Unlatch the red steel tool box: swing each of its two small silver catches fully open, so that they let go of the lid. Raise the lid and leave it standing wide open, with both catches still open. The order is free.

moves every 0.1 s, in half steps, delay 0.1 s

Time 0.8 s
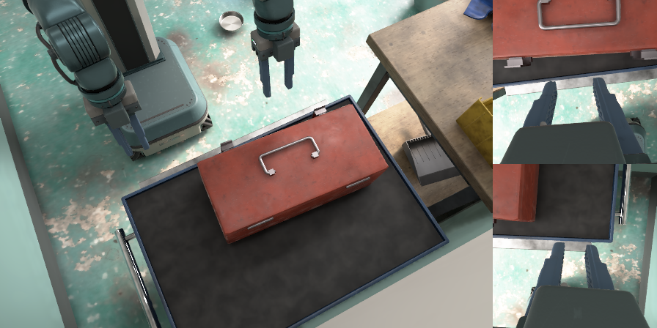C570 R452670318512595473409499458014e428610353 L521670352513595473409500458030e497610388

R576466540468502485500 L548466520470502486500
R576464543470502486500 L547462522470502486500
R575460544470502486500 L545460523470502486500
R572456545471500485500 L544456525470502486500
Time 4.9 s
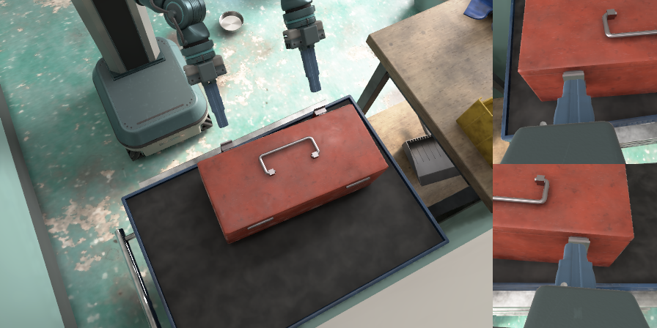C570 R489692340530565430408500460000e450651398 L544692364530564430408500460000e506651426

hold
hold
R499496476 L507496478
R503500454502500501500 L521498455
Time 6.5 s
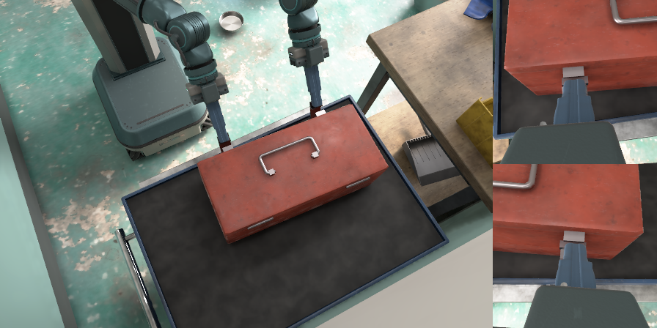C570 R489700337526576440408500460000e452653389 L546700361526575439408500460000e511653417

R492520514515500507500 L492520514516500505500
R492516514513500506500 L492516514515500507500
R493514512513500506500 L494514511513500506500
R494514508513500506500 L497514508513500506500
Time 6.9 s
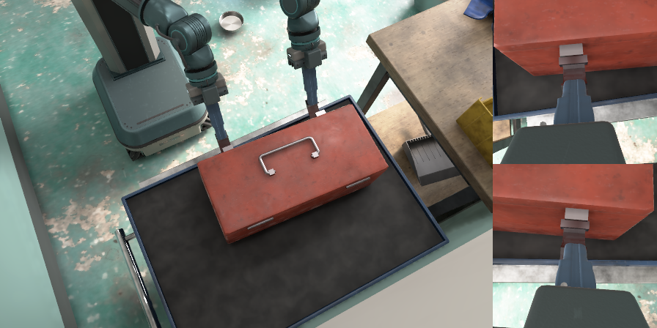C570 R487705340522583449408500460000e454653387 L544705364522583449408500460000e512653414

R496514505513500506500 L496512505513500506500
R496510502511500506500 L498510503511500506500
R498506499508500503500
R498498499500500500500
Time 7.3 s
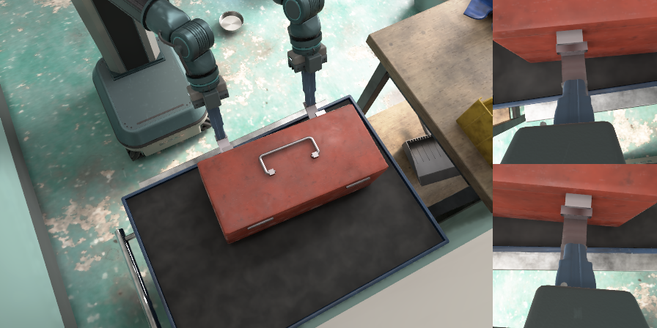C570 R486708342518589458408500460000e456653384 L543708366518589457408500460000e513653411

R497484500487500494500 L500486497491500495500
R490468510477500490500 L502474494482500491500
R469458526472500488500 L503474490483500492500
R448454543472500488500 L506482479491500495500
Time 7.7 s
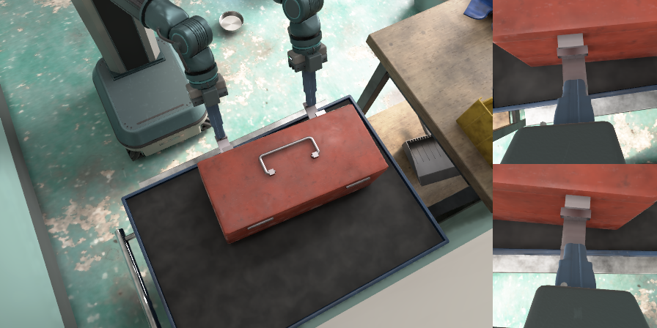C570 R486706342521585451408500460000e453653388 L544707365521585452408500460000e512653413

R433460549474500487500 L507494475498500499500
R430466546480500489500 L506502479503500502500
R454478529488500496500 L503502490
R484490510496500499500 L500498497
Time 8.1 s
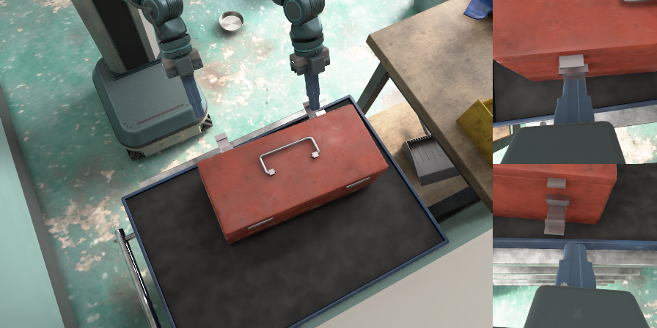C570 R473698352528572437408500460000e435653406 L546706360522584450408500460000e514653410

hold
hold
hold
hold
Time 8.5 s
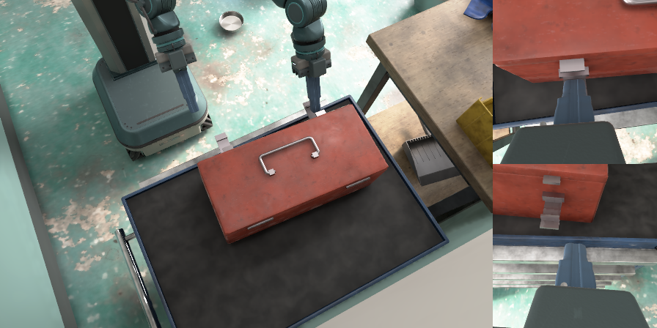C570 R471697353528571435408500460000e433653408 L546706360521584451408500460000e514653409

R496496502
R495496503
hold
hold
hold
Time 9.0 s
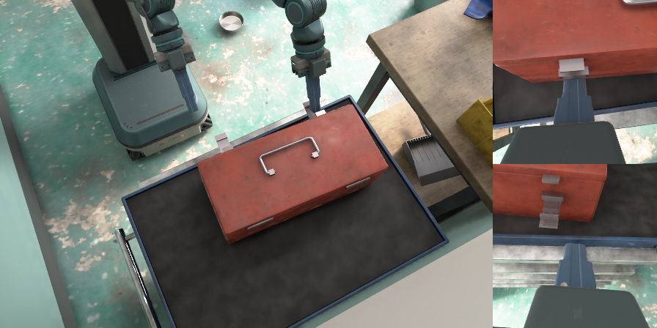C570 R471697353528571435408500460000e433653408 L546706360521584451408500460000e514653409

R499496502500500500540 L503502492504500501500
R499496502500500500540 L506506487509500502500
R497498500500500500540 L504500488504500501500
R497496500500500500540 L498490496494502498500
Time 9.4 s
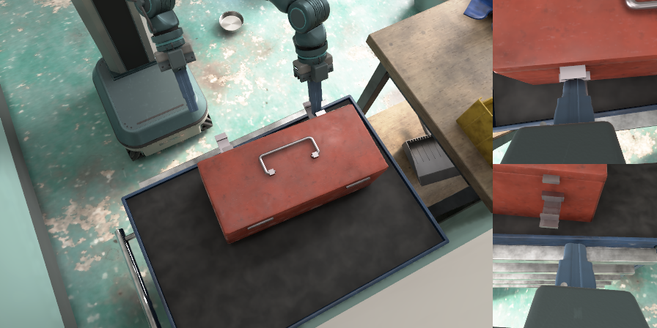C570 R471697353528571435408500460000e433653408 L547707358521586454408500460000e516653406

R498496503500500500540 L497478500487500494500
R498496503500500500540 L498468499479500491500
R497496500500500500540 L501460496476500488500
R497496500500500500540 L502454491472500488500
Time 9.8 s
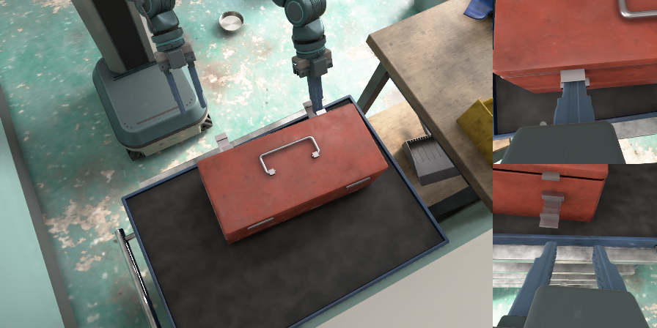C570 R471697353528571435408499460045e433653408 L547703357524579444408500461000e514653409

R497496500500500500528 L503446487470500486500
L505440484467500487500
L507434478467500487500
L511430473466500485500
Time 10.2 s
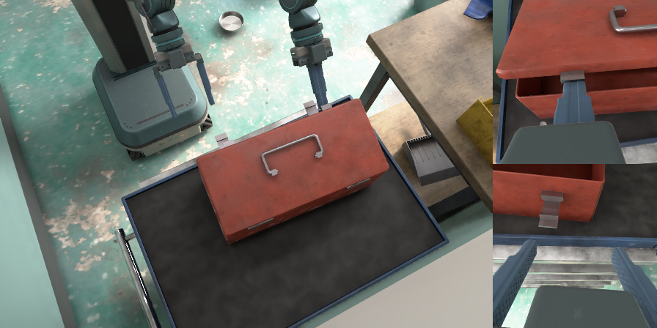C570 R471697353528571435408499460080e433653408 L548692354531562428408500460000e511653417

R499498502 L513430467468500485500
L514432463470500486500
L517432452470500486500
L521432445472500488500
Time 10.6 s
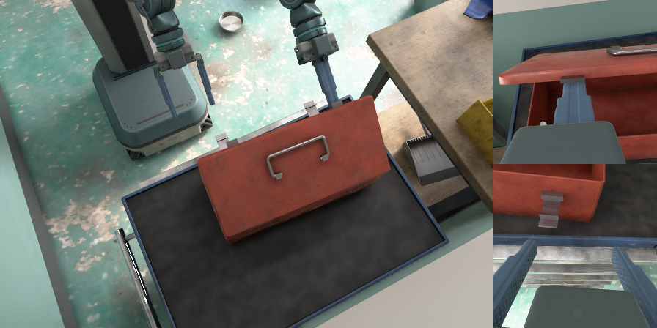C570 R471697353528571435408499460080e433653408 L552678347536540416408500460000e510653418

L526438436473500489500
L529444428477500490500
L531454422482500491500
L531466422487500494500
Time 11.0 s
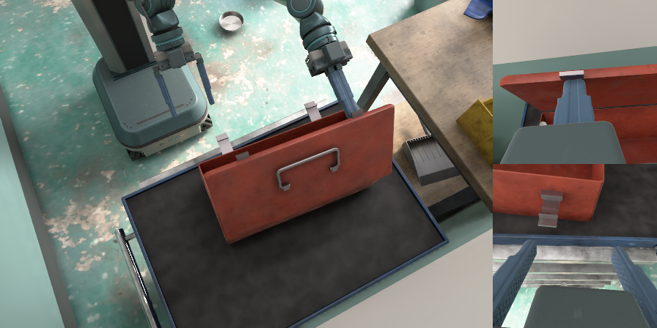C570 R471697353528571435408499460080e433653408 L558665333539520410408500460000e514653409

L530474424490500497500
L528480430492500497500
L525486440
L520490449
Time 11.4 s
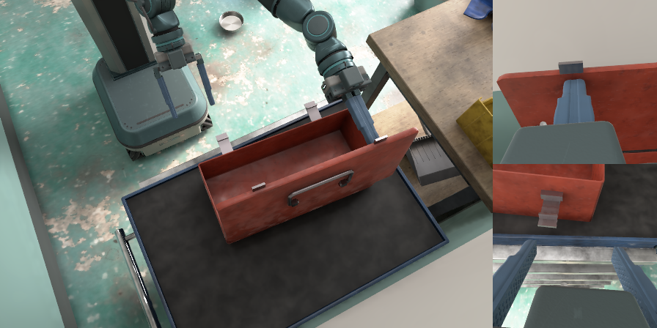C570 R471697353528571435408499460080e433653408 L565661317540513409408500460000e521653394

L516494457
L513496464
L508498473
L505498481
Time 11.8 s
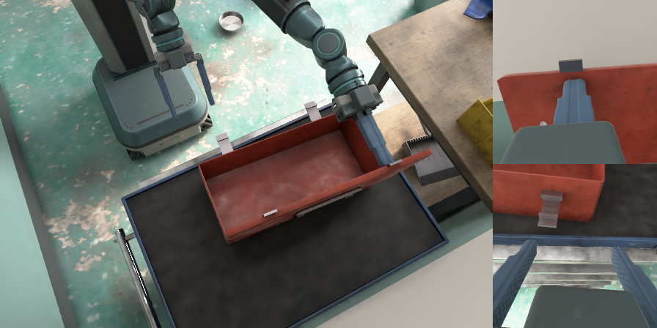C570 R471697353528571435408499460080e433653408 L569661307540513409408500460000e526653384

L502496491
L500496500500500500500
hold
hold
